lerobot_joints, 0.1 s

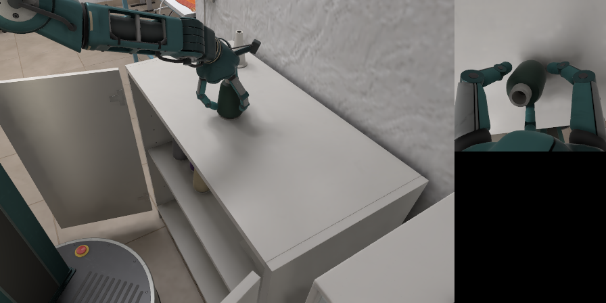R joints -45 19 53 57 -32 95, 406 397 847, 22 26 -94, -4 -96 -28, 69, tips 0 -44 152, 36 21 152, -36 21 152. Torso joints 835. Camera 570 -262 1287, -19 72 -67, 97 26 1
{"j1.pos": -44.6, "j2.pos": 19.2, "j3.pos": 52.8, "j4.pos": 56.6, "j5.pos": -32.4, "j6.pos": 95.5, "grip.pos": 46, "thumb_x.pos": 0.0, "thumb_y.pos": -44.2, "thumb_z.pos": 152.4, "index_x.pos": 36.2, "index_y.pos": 20.9, "index_z.pos": 152.2, "middle_x.pos": -36.3, "middle_y.pos": 21.0, "middle_z.pos": 152.2, "t1.pos": 835.2}

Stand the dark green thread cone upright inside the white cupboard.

{"j1.pos": -44.5, "j2.pos": 20.3, "j3.pos": 49.2, "j4.pos": 60.1, "j5.pos": -31.1, "j6.pos": 91.3, "grip.pos": 51, "thumb_x.pos": 0.0, "thumb_y.pos": -46.3, "thumb_z.pos": 152.7, "index_x.pos": 40.6, "index_y.pos": 23.3, "index_z.pos": 152.4, "middle_x.pos": -39.6, "middle_y.pos": 23.3, "middle_z.pos": 152.4, "t1.pos": 835.2}
